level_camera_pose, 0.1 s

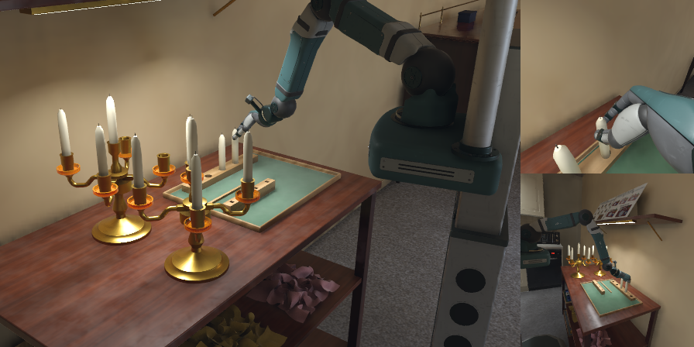R -67 615 1735, -69 72 6, 8 0 100, 5, tips 15 31 124, 16 59 126, 6 44 68. Base. Camera 1503, 1 40 92, 100 -2 0
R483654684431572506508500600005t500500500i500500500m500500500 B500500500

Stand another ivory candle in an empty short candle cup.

R483651684431572506508500600000t501511497i502489496m500500497
